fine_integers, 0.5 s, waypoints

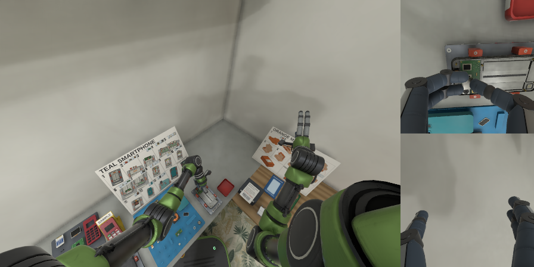R 501 -539 1273, 87 -46 19, -3 34 94, 126, tips 0 -75 146, 12 74 147, -12 74 147. L 454 -64 797, -4 -2 -100, -88 -47 5, 5, tips 0 12 130, 12 -7 130, -12 -12 132. Base. Camera 113 -13 1707, 67 -9 -73, -13 -99 0
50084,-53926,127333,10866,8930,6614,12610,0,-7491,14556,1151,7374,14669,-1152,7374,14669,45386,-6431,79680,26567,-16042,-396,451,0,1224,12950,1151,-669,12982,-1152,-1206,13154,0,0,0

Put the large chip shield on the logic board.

50062,-53924,127343,10855,8937,6604,12610,0,-7483,14560,1151,7361,14675,-1152,7361,14675,45403,-6426,78552,26564,-16045,-383,0,0,1010,12818,1152,-735,12971,-1151,-706,12854,-1,-2,0
